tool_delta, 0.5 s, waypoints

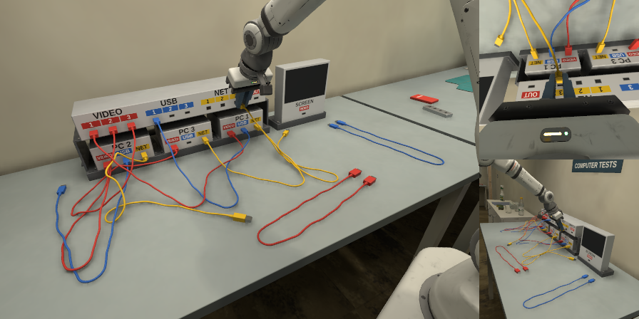R -6 263 739, -24 85 48, -90 -1 -44, 13. Camera 412, -2 53 85, 100 5 0

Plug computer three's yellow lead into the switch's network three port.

R483500512500497500487
